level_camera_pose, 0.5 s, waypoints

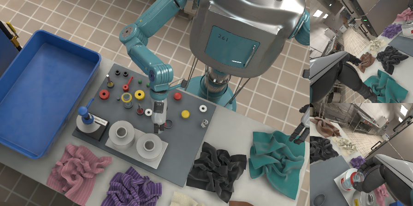R 23 1060 349, 0 100 1, -14 1 -99, 29, tips 15 24 124, 24 68 126, 6 69 125. L 501 954 304, 0 100 0, 43 0 91, 96, tips 15 12 123, 21 -106 124, 4 -106 125. Base. Camera 2198, 0 93 37, 100 0 0
R506765337500600501486501401029t500500500i500500500m500500500 L625738326500600500543500591096t500500500i500500500m500500500 B500500500

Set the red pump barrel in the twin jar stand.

R495762322500600500486500401015t501510498i499494499m500495498 L625739326
